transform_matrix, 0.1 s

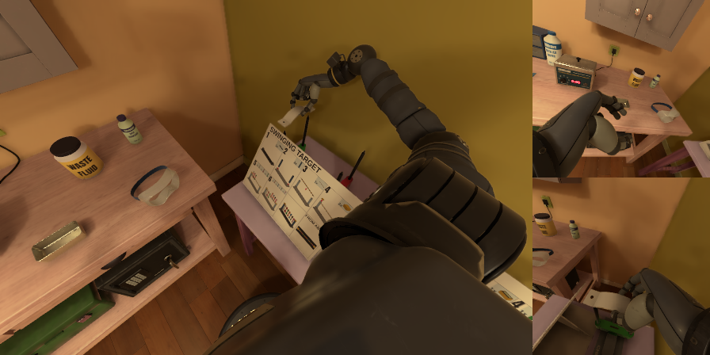R 497 -518 263, 1 48 -88, 100 -2 0, 18, tips 14 24 124, 15 70 125, 6 45 62, -10 43 56, -22 42 51. L 428 331 277, 20 -79 -58, -97 -25 1, 38, tips 15 -20 124, 24 -73 126, 6 -73 125, -10 -40 66, -21 -39 59. Base. Head -40 54. Camera 106 -47 710, 44 -37 -81, -64 -76 0
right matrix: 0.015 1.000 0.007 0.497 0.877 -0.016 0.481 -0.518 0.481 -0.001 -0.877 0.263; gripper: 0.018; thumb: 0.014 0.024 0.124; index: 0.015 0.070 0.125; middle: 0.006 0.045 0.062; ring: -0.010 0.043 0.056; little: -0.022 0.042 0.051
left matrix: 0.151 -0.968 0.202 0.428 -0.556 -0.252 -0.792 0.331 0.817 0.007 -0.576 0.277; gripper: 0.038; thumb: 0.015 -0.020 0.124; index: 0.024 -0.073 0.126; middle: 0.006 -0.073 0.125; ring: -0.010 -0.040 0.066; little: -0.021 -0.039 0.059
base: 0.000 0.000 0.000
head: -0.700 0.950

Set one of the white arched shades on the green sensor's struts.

right matrix: -0.003 1.000 -0.016 0.495 0.883 0.010 0.469 -0.522 0.469 -0.013 -0.883 0.248; gripper: 0.003; thumb: 0.016 0.032 0.123; index: 0.016 0.062 0.124; middle: 0.006 0.044 0.063; ring: -0.011 0.042 0.056; little: -0.022 0.042 0.050
left thumb: 0.014 -0.020 0.124
